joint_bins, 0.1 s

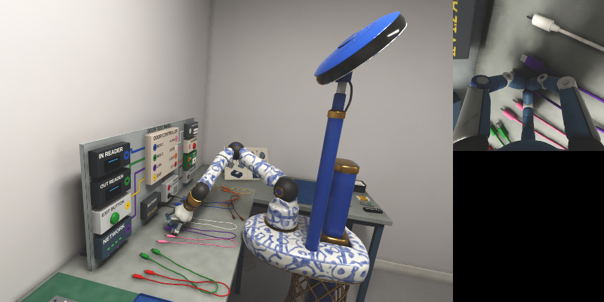R joints 38 69 72 121 65 -64 97, 562 106 13, 52 -3 -85, -85 4 -52, 6, tips 0 -15 131, 6 2 132, -12 6 131. Torso joints 573. Base. Camera 137 1055 663, 19 -95 -24, -97 -22 8

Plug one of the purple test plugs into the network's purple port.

129 125 131 128 132 128 126 0 128 129 128 128 128 128 129 128 127 128 128 128 128
